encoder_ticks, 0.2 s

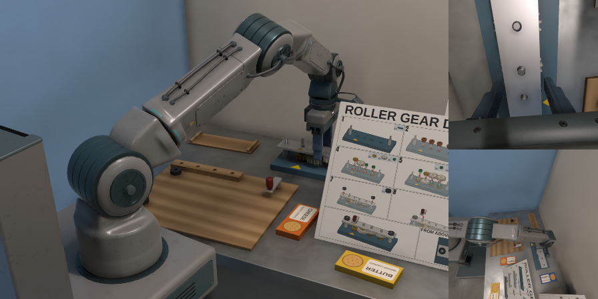R joints 16 63 23 61 -24 60 -89, 727 -51 60, 1 0 -100, -99 -13 -1, 58. Torso joints 595. Base. Camera -538 -693 765, 72 54 -44, 58 -81 -5
2226,2764,2314,2744,1772,2727,1034,58,595,0,0,2048

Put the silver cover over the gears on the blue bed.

2225,2764,2314,2745,1772,2726,1035,63,595,0,0,2048
